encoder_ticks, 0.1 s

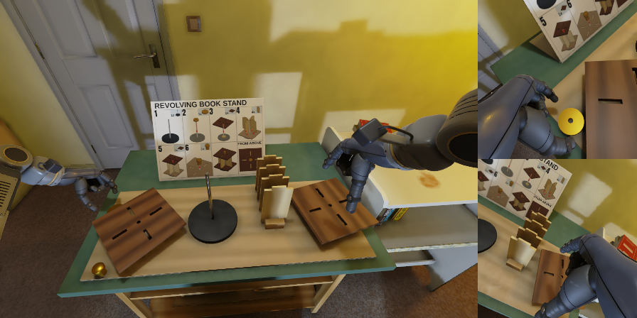R joints 73 89 -53 121 86 -91 50, 406 -229 285, 0 17 -99, 100 1 0, 72, tips 15 -12 123, 15 105 124, 6 44 74, -10 40 67, -22 39 60. L joints 51 67 -51 45 81 -84 -32, 578 386 81, -23 -30 -92, -91 39 10, 42, tips 15 -7 125, 15 -86 125, 6 -44 74, -10 -40 66, -22 -39 60. Torso joints 534. Base. Camera 118 -5 605, 76 -5 -64, -7 -100 0
2874,3056,1446,3429,3031,1013,2614,72,15,-12,123,15,105,124,6,44,74,-10,40,67,-22,39,60,2629,2814,1463,2557,2972,1089,1686,42,15,-7,125,15,-86,125,6,-44,74,-10,-40,66,-22,-39,60,534,0,0,2048

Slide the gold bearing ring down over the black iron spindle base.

2875,3056,1446,3429,3031,1012,2614,72,15,-12,123,15,106,124,6,44,74,-10,40,67,-21,39,60,2568,2854,1509,2357,3037,1056,1535,42,15,-8,124,15,-86,125,6,-44,75,-10,-40,66,-21,-39,60,534,0,0,2048
